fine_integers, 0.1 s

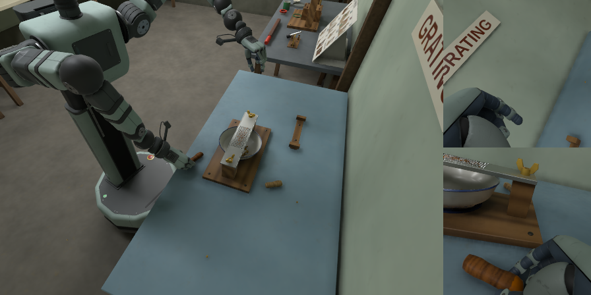R 492 12 12, 7 57 -82, 99 -14 -1, 7, tips 13 25 105, 13 55 105, 5 36 58, -9 34 52. L 559 348 271, 40 -11 -91, -88 24 -42, 25, tips 12 -13 105, 13 -65 105, 5 -36 62, -9 -34 56. Base. Camera 918 -396 751, -38 54 -75, 81 58 1
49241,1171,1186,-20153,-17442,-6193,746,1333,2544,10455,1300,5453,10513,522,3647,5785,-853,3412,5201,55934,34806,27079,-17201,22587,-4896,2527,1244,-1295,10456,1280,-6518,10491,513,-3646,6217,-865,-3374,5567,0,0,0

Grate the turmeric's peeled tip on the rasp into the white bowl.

49259,1199,1713,-20154,-17447,-6197,0,1342,3152,10264,1390,4907,10393,522,3647,5485,-854,3415,5083,55954,34811,27067,-17198,22587,-4891,2511,1230,-1294,10454,1241,-6539,10495,513,-3649,6162,-865,-3374,5528,15,1,1
